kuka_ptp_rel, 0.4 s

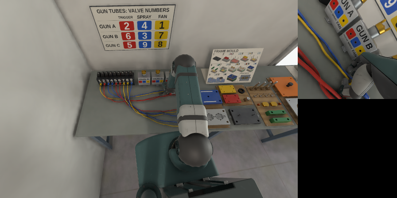R joints 11 77 89 -24 -20, 629 -106 -3, 2 -21 -98, 100 9 0, 12, tips 17 28 106, 18 66 108, 6 43 74. Torso joints 832. Base. Head -10 59. Camera 7 161 948, 51 -9 -86, -17 -98 0

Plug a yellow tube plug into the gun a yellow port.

GRIP(3.4)
SET_thumb({thumb_x -0.1, thumb_y 5.7, thumb_z 0.3})
SET_index({index_x -0.1, index_y -8.7, index_z 0.3})
